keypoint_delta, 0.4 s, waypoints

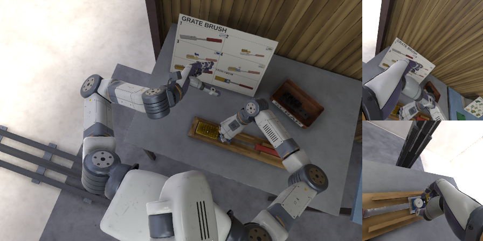R 219 1241 258, 0 100 1, -82 0 -57, 21, tips 15 22 125, 15 72 125, 6 43 74, -10 40 66, -22 39 59. L 108 849 362, 94 35 3, 14 -27 -95, 96, tips 15 12 123, 21 -106 124, 4 -106 125, -13 -107 122, -28 -104 102. Base. Camera 1300, 1 97 26, 100 -1 0

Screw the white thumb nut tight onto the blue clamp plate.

R499503502479500518524500477t500500500i500499500m500500500r500500500l500500499 L500500500499500500499500500 B500500500
